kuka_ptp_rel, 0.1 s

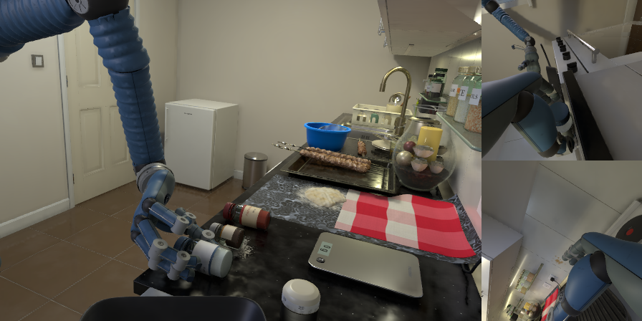R joints 94 48 54 93 85 -38 -84, 791 -131 215, 10 99 7, 99 -10 2, 154, tips 26 -17 196, 37 167 199, 7 168 200, -22 168 194. L joints 107 -6 -23 114 -44 99 -59, 707 262 21, 94 -6 -33, 2 99 -12, 73, tips 27 -25 198, 41 -124 200, 11 -124 199, -18 -65 106. Torso joints 319. Camera 994 -263 401, -37 89 -28, 91 40 8

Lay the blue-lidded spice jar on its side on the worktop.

L: PTP_REL {A1 1.38, A2 0.04, A3 0.27, A4 1.46, A5 0.12, A6 -0.14, A7 0.89}
L: GRIP(81.4)
L: SET_thumb({thumb_x 0.0, thumb_y 3.0, thumb_z 0.0})
L: SET_index({index_x 0.0, index_y -3.0, index_z 0.0})
L: SET_middle({middle_x 0.0, middle_y -2.9, middle_z 0.0})
